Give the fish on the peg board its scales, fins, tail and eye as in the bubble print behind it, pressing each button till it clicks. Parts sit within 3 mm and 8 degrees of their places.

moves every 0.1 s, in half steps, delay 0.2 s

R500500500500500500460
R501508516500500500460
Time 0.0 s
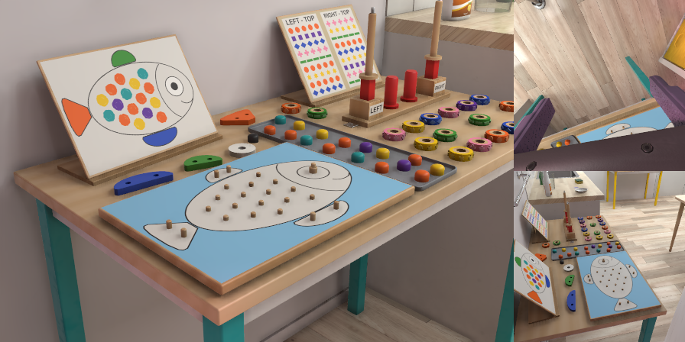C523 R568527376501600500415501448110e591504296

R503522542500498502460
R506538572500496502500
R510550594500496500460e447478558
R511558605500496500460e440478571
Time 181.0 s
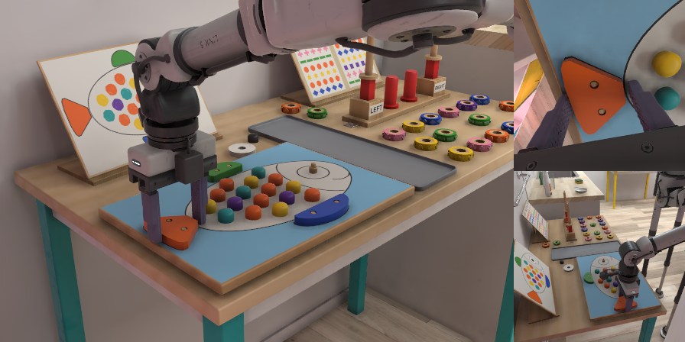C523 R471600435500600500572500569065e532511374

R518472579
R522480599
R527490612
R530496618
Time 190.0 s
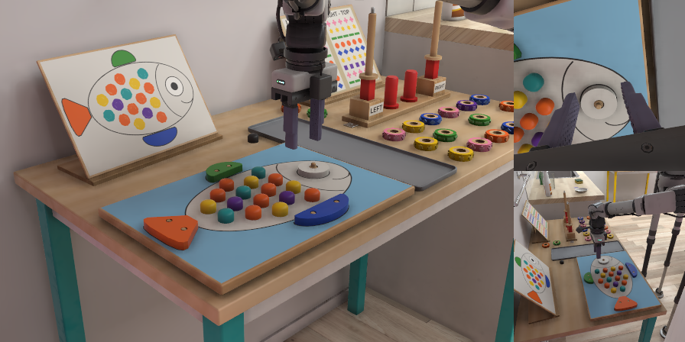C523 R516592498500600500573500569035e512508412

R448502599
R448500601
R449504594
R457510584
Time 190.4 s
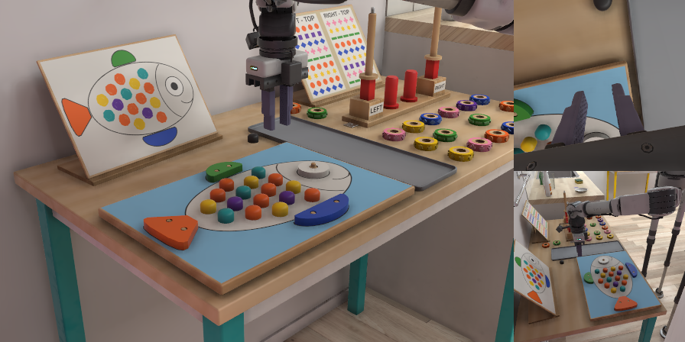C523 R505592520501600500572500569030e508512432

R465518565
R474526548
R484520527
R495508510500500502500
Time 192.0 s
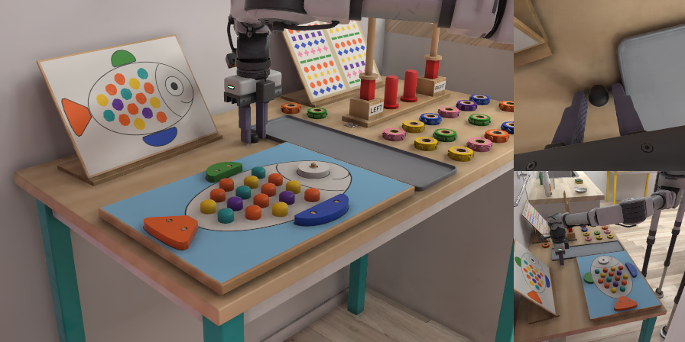C523 R496606536500600500572500569030e508524450

hold
hold
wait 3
R500496500
R500478500
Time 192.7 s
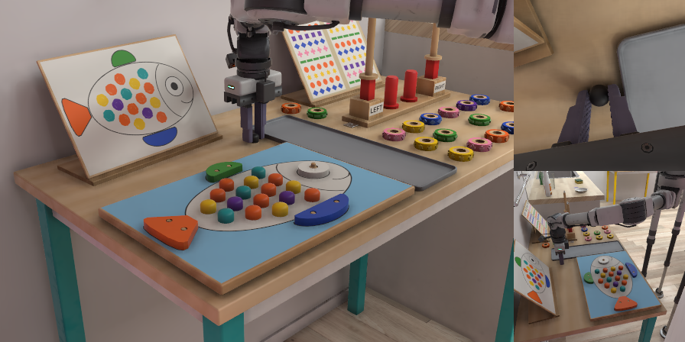C523 R496606536500600500572500569021e508524450

R502460496
R510450477
R521448458
R533454435
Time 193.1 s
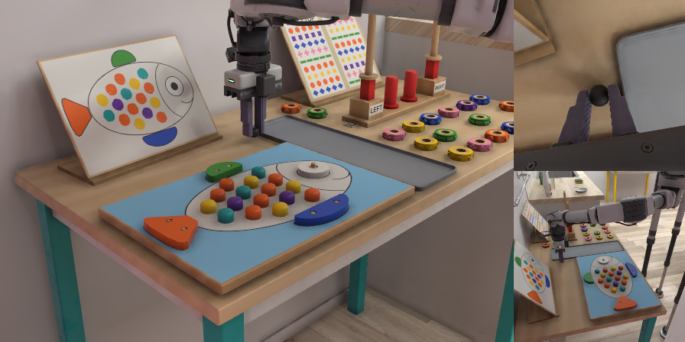C523 R497601535500600500573500569021e508519447

R542464418
R547472408
R550480402500498498500
R552488399
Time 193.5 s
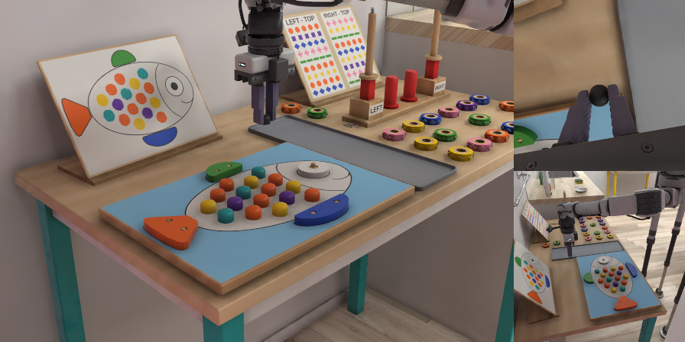C523 R504592520499600500573501569021e509511430

R552494401500500498500
R547498410
R542500420e524494424
R533500437
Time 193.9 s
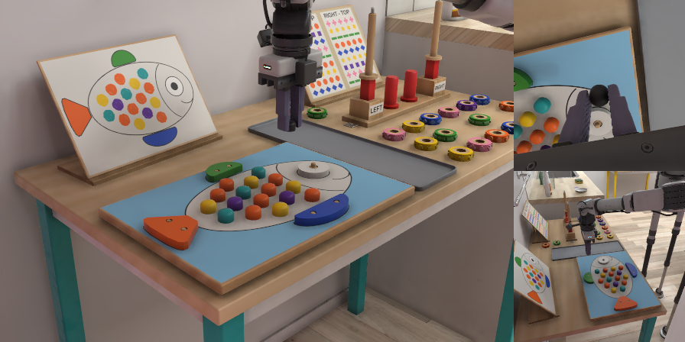C523 R515589499499600500572500569021e514505410

R524502454
R512502477
R504500494
hold
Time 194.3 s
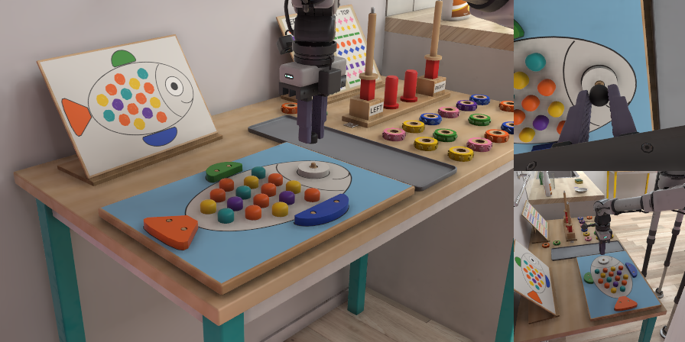C523 R522589487500600500572500569021e517505401

hold
R500522500
R500544500
R500542500
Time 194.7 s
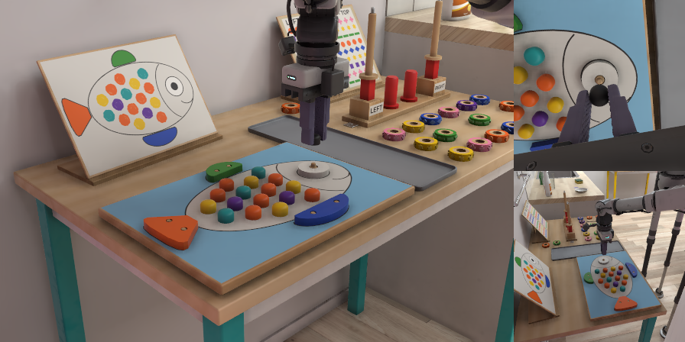C523 R522590487500600500572500569021e517505401

R500528500
R500518500
R500514500
R500512500
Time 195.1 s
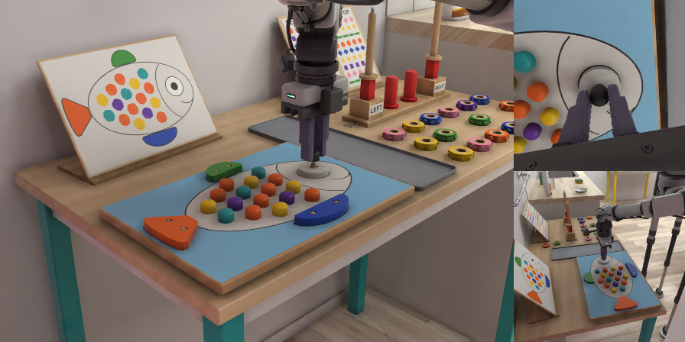C523 R522598487500600500572500569021e515509402

R500512500
hold
hold
R500500500
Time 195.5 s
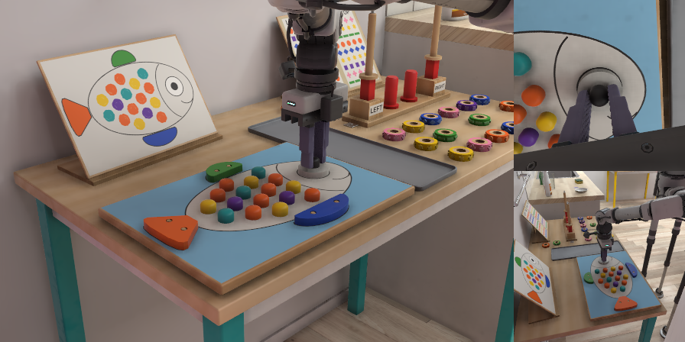C523 R522600486500600500572500569021e515510403

hold
hold
hold
R500502500500500500510
R500502500500500500509
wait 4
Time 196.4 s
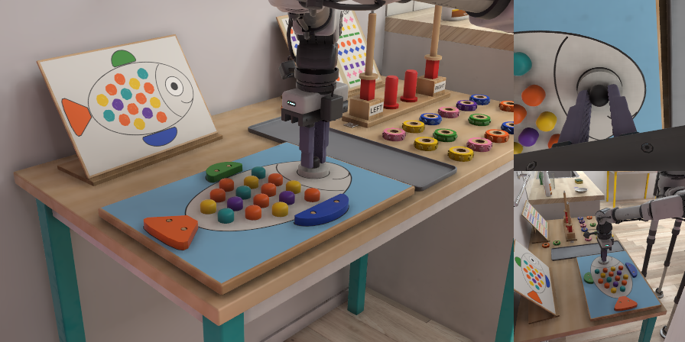C523 R522600486500600500572500569031e515510402

R500498500
R500486500
R500472502
R511478511
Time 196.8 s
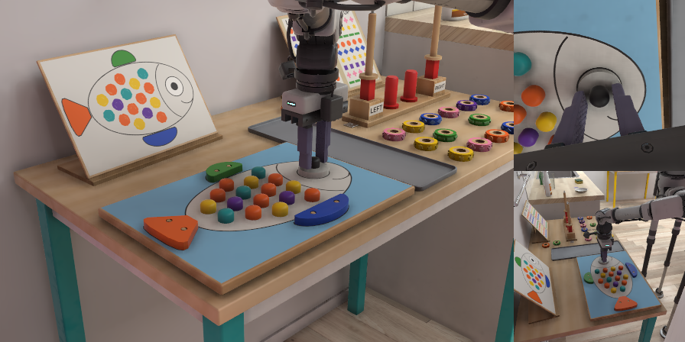C523 R522599487500600500572500569030e515509402

R524492522
R520504520
R509510509
R502514500
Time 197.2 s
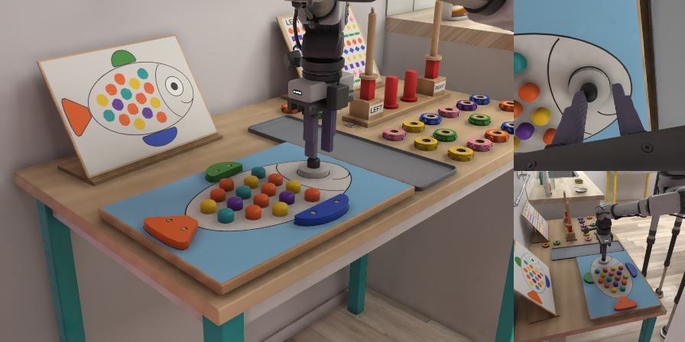C523 R525596490500600500572500569030e514508406

R500516500
R500524500
R502528498
R502530498
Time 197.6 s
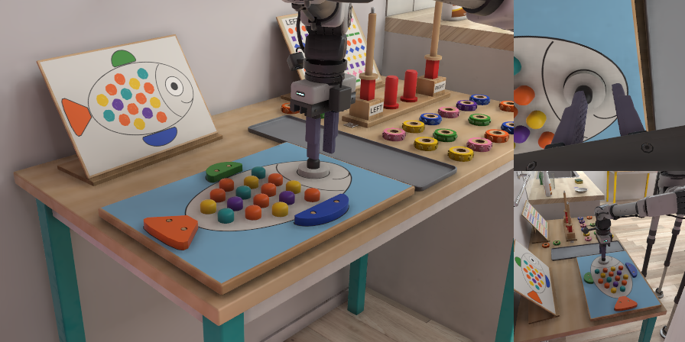C523 R525597490499600500572501569030e514508407

hold
hold
R500506498502500494520
R502482498
